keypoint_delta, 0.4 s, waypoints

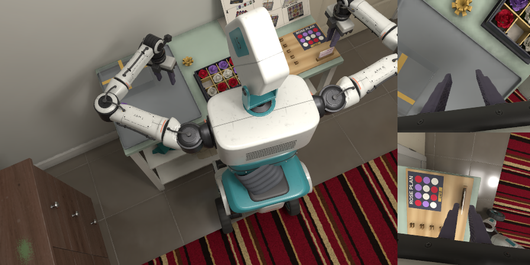R 432 1334 972, -1 100 0, 39 0 -92, 22. L -289 1349 837, 0 100 0, 93 0 -37, 56. Base. Camera 1461, -10 92 39, 99 11 0

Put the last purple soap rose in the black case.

R500500500500500500500500500 L346507439498500500498500500 B500500500
